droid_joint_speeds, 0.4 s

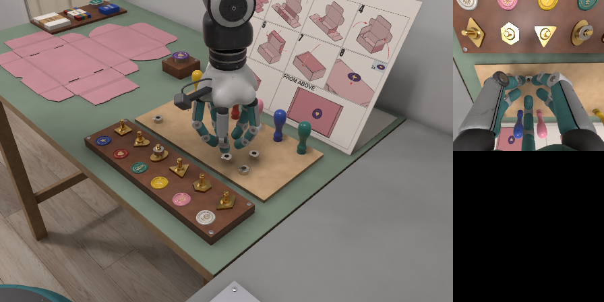R joints 21 48 93 0 39 -70, 597 -205 60, 0 0 -100, 65 76 0, 30, tips 0 -23 147, 22 -7 147, 14 18 147, -14 19 146, -22 -7 146. Torso joints 726. Camera 248 -753 527, 43 67 -61, 85 -53 1

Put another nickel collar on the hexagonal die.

[0.00, 0.16, -0.05, 0.00, -0.11, 0.00, 0.84, 0.000, 0.010, 0.000, -0.009, 0.001, 0.000, -0.007, -0.008, 0.000, 0.005, -0.008, -0.001, 0.006, 0.001, 0.000, 0.000]
